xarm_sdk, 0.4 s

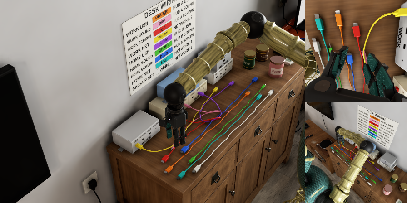R 610 323 85, 0 0 -100, 93 -38 0, 50. Camera -136 1241 1211, 54 -57 -62, -76 -65 -6
arm.set_servo_cartesian([610.3, 322.7, 84.7, 179.9, -0.3, 67.7])
arm.set_gripper_position(379)

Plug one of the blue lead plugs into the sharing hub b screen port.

arm.set_servo_cartesian([584.5, 289.9, 82.6, 180.2, -0.3, 90.5])
